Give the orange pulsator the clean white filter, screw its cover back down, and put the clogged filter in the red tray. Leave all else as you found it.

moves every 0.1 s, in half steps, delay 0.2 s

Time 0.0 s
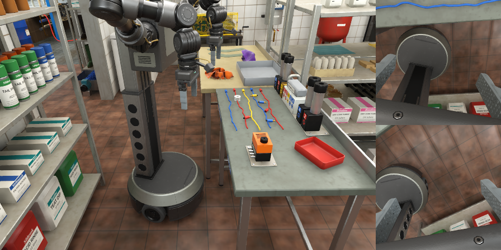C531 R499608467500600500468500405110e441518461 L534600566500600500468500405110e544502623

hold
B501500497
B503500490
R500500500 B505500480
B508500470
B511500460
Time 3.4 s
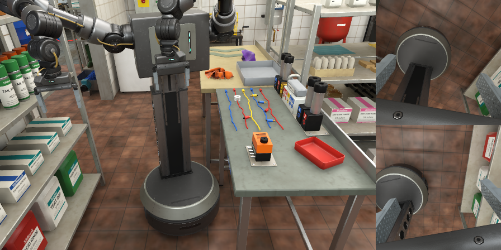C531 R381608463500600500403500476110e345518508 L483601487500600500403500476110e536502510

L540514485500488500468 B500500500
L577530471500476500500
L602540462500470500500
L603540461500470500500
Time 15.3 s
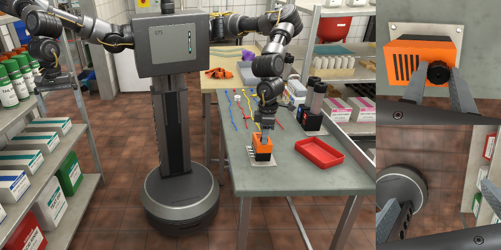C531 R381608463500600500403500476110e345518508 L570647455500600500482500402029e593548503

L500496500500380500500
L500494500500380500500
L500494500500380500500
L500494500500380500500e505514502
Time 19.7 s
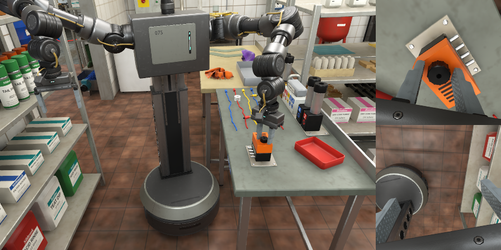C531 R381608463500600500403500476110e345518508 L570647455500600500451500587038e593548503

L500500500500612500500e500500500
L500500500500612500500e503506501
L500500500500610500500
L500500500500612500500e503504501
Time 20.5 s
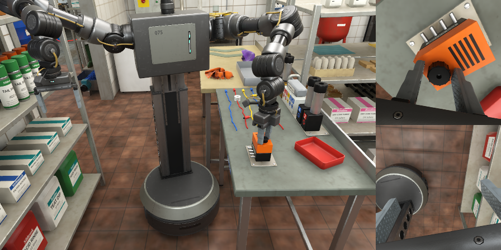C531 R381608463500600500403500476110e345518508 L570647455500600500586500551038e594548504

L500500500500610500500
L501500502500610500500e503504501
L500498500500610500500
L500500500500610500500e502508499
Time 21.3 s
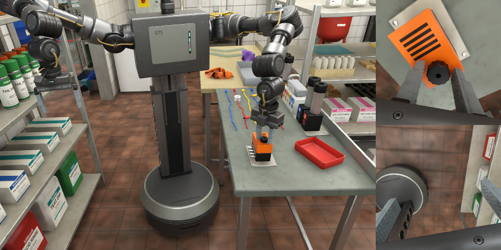C531 R381608463500600500403500476110e345518508 L570647454500600500554500416038e593548503

L500500500500612500500
L500500500500588500500
L500500500500548500500
hold
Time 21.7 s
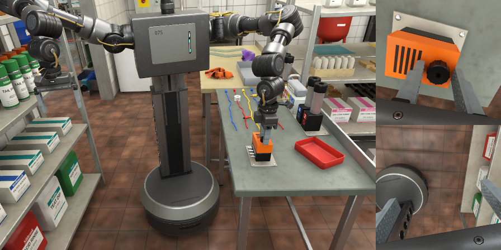C531 R381608463500600500403500476110e345518508 L570647455500600500484500401038e593547503

hold
L500498500500498500481
hold
hold
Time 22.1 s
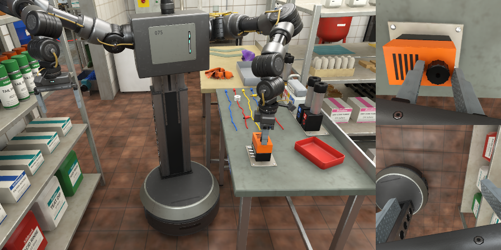C531 R381608463500600500403500476110e345518508 L570647455500600500478500402038e593546503

hold
hold
hold
L500500500500476500500
L500498500500432500500
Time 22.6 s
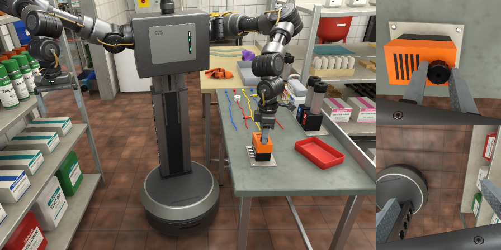C531 R381608463500600500403500476110e345518508 L570647455500600500478500402028e593546503

L500498500500396500500
L500498500500382500500
L500496500500380500500
L500496500500380500500
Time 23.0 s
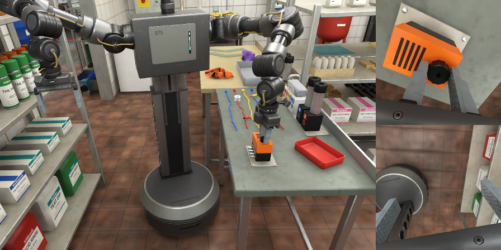C531 R381608463500600500403500476110e345518508 L570647455500600500538500407028e595550504

L500496500500380500500
L500494500500380500500e505512502
L500494500500380500500e500500500
L500494500500380500500e497494499
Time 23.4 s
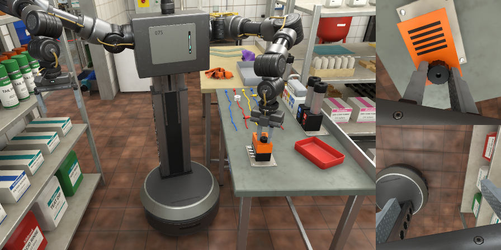C531 R381608463500600500403500476110e345518508 L570647455500600500594500465028e597555504

L500494500500380500500e497494499
L500494500500380500500e500498500
L500494500499380498500e500498500
L498494501500380500500e497496499
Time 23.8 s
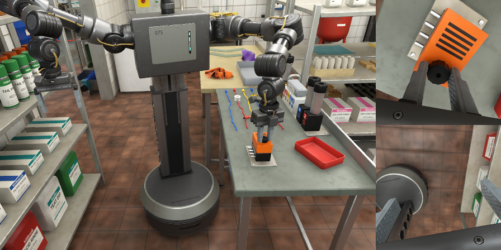C531 R381608463500600500403500476110e345518508 L570647455500600500589500545028e597554505

L498494501500380500500e497494499
L498494501502382499500e497494499
L498494501500380500500e500498500
L498494501500380500500
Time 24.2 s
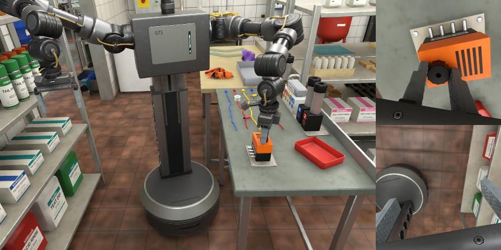C531 R382608463500600500403500476110e345518508 L570647455500600500526500596028e597554505

L498494501500378500500e500498500
L499494498500380500500
L499494498500380500500e497492499
L499494498500380500500e497496499
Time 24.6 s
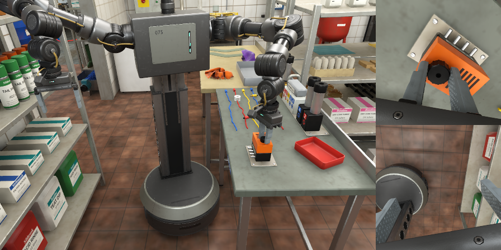C531 R382608463500600500403500476110e345518508 L570647455500600500447500585028e597555505

L499494498500380500500e497492499
L499494498500380500500e500498500
L499494498500380500500e497494499
L499494498500380500500
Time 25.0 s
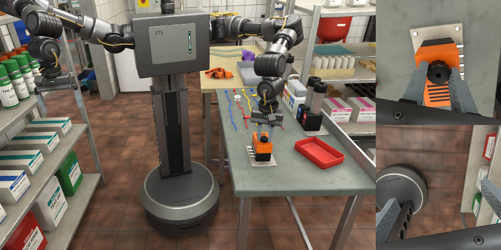C531 R382608463500600500403500476110e345518508 L570647455500600500402500518028e597555504

L499494498500404500500e503506501
L499494498500450500500
hold
L499494498500498500500
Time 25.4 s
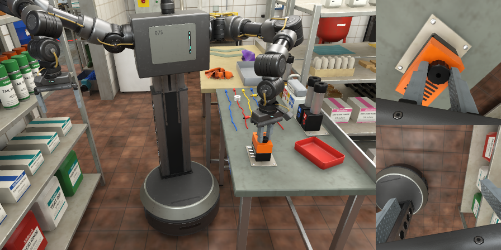C531 R382608463500600500403500476110e345518508 L570647455500600500410500456028e597556505

hold
hold
L499494498500502500510
hold
hold
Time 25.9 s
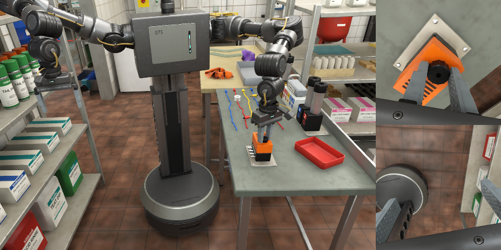C531 R382608463500600500403500476110e345518508 L570647455500600500411500455028e597556505

hold
L501502502500508500500
L503502501500542500500
L503502501500582500500
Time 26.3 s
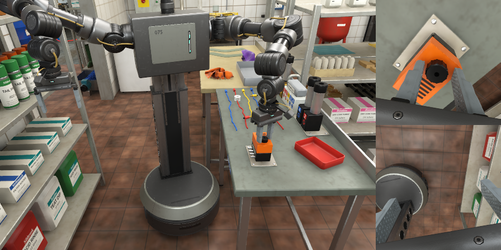C531 R381608463500600500403500476110e345518508 L570646454500600500410500456038e597556504

L501502502500606500500e492480497
L499502503500610500500
L498500501500610500500
L500500500500610500500e487474495
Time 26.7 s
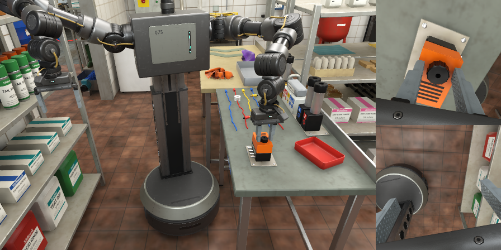C531 R381608463500600500403500476110e345518508 L570646455500600500400500510038e596552504

L500502500500610500500
L500502500500612500500
L500500500500610500500e497496499
L500500500500610500500
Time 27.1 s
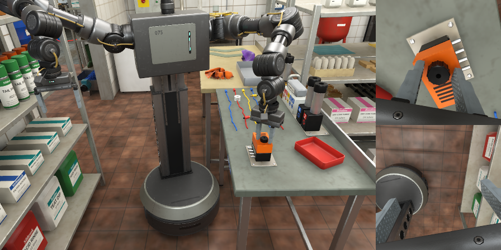C531 R381608463500600500403500476110e345518508 L570647455500600500435500576038e594548504

L501500502500610500500e500500500
L500500500500612500500
L501500502500610500500e503502501
L500500500498610501500e505506502
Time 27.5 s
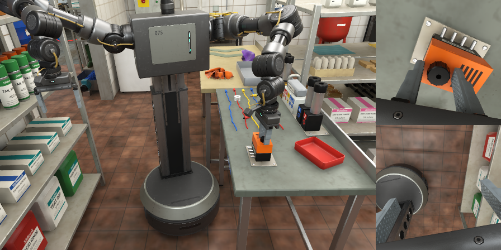C531 R381608463500600500403500476110e345518508 L570647455500600500506500600038e593547503

L500500500498610501500
L502500499500612500500e500500500
L500498500500610500500
L500500500500610500500e503504501
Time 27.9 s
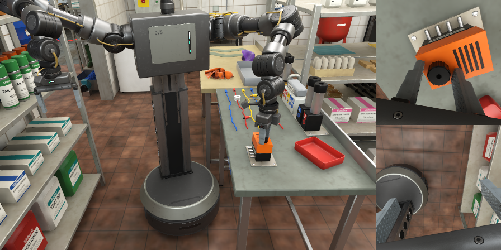C531 R381608463500600500403500476110e345518508 L570647455500600500573500568038e593547504

L500500500500610500500
L501500502500610500500e503504501
L500498500500610500500
L500500500500610500500e503504501
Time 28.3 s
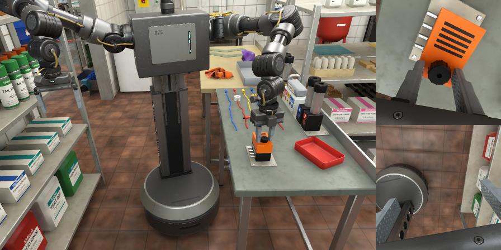C531 R381608463500600500403500476110e345518508 L570647455500600500600500498038e593547503

L500498500500610500500
L500500500500610500500e503504501
L500500500500612500500
L500500500500604500500e500502500
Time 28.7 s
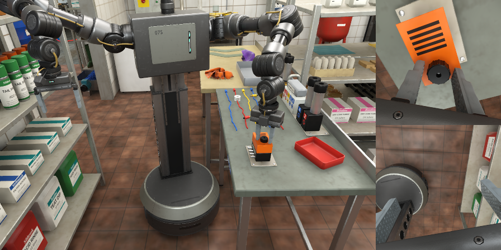C531 R381608463500600500403500476110e345518508 L570647455500600500571500430038e593547503

L501498502500568500500
L500500500500528500500
hold
L500500500500500500480
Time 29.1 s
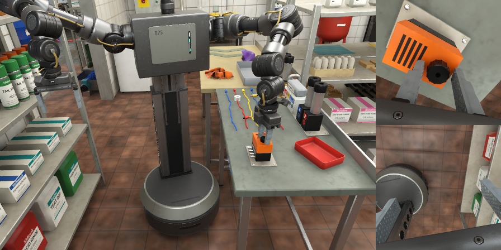C531 R381608463500600500403500476110e345518508 L570647455500600500520500402038e593547503

hold
hold
hold
L500500500500492500500
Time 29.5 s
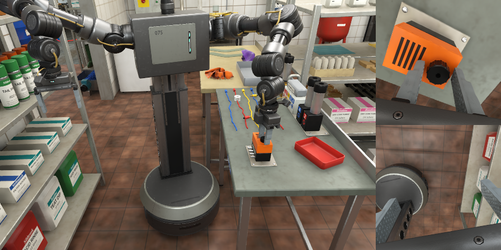C531 R381608463500600500403500476110e345518508 L570647455500600500519500402029e593547503

L500498500500454500500
L500498500500410500500
L500498500498386501500
L500496500498382501500
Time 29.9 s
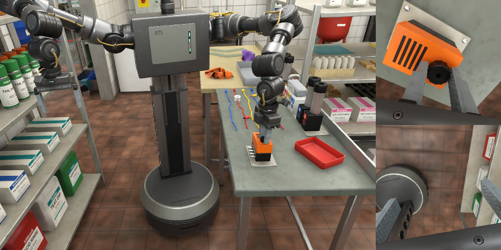C531 R381608463500600500403500476110e345518508 L570647455500600500538500408029e594549504

L500496500500380500500
L500494500500380500500
L500494500500380500500e503508501
L500494500500380500500e500500500
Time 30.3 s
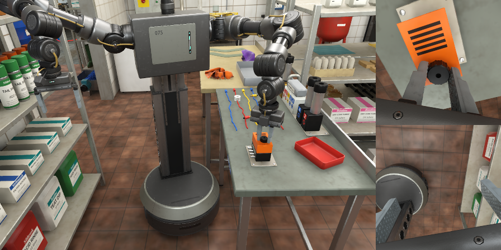C531 R381608463500600500403500476110e345518508 L570647455500600500594500465029e596554504

L500494500500380500500e497494499
L500494500500378500500e500498500
L500494500500380500500e497494499
L498494501500380500500e500498500
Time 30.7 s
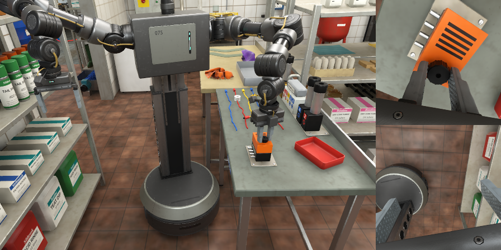C531 R381608463500600500403500476110e345518508 L570647455500600500589500545029e597555505

L498494501500380500500e497494499
L498494501500380500500
L498494501500380500500e497494499
L498494501500380500500
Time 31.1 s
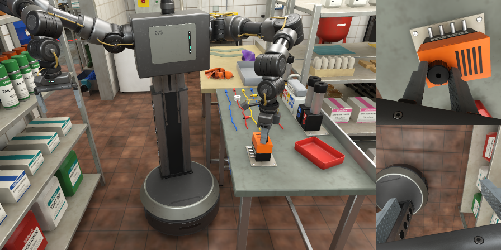C531 R382608463500600500403500476110e345518508 L570647455500600500527500596029e597555505

L499494498500380500500e497492499
L499494498500380500500e497492499
L499494498500380500500e497490499
L499494498500382500500e500498500
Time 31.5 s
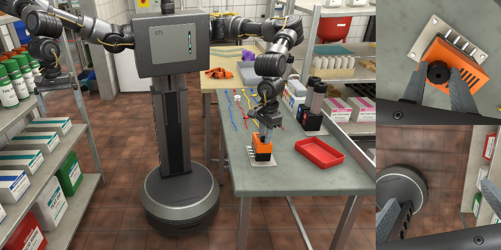C531 R382608463500600500403500476110e345518508 L570647455500600500446500584029e597554505

L499494498500380500500e500498500
L499494498500380500500e500500500
L499494498500380500500
L499494498500388500500e503510501
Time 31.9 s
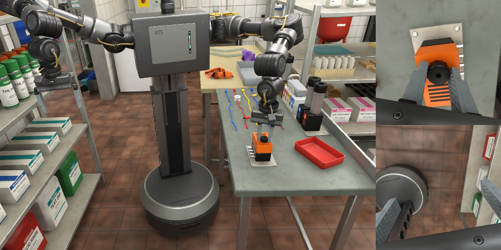C531 R382608463500600500403500476110e345518508 L570647455500600500402500517029e597554505

L499494498500426500500
L499494498500468500500
hold
hold
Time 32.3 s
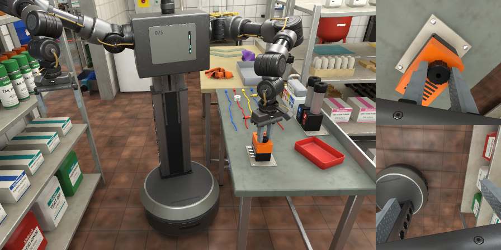C531 R382608463500600500403500476110e345518508 L570647455500600500410500456029e597556505

L499494498500502500510
L499494498498502501509
hold
hold
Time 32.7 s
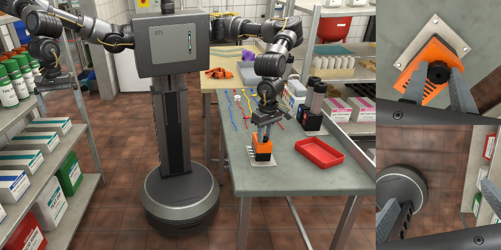C531 R381608463500600500403500476110e345518508 L570647455501600500411501455030e597556505

L501500502502508499500
L501502502502544499500
L500502500500584500500
L501502502500608500500
